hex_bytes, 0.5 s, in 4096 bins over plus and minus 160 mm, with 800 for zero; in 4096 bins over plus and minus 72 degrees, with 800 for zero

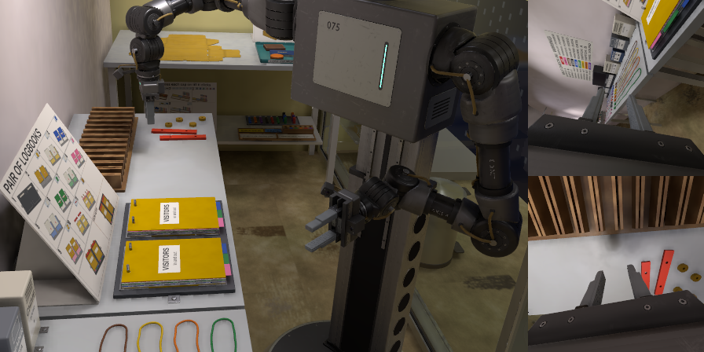R -310 658 1637, 0 100 1, -27 -1 96, 40. L 130 648 1003, -74 10 -67, 7 100 6, 40. Base. Camera 1616, 2 46 89, 100 -5 0

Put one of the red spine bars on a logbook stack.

811800802800800800A2B7FB800802800800800A32A787D9729
